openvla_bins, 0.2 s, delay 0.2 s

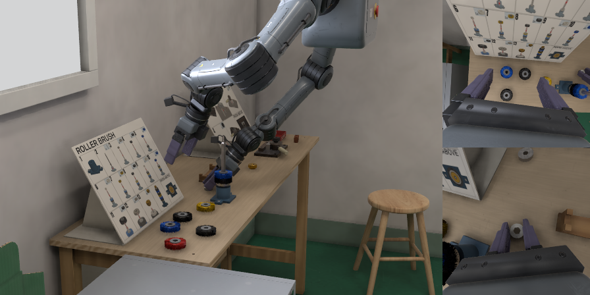R -45 127 2256, -66 74 10, -14 -25 96, 29. L -121 20 1867, -40 83 40, 42 -22 88, 94. Base. Camera 709, 0 -97 -25

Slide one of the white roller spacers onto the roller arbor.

129 105 120 128 126 128 0 128 128 128 128 128 128 255 128 128 128
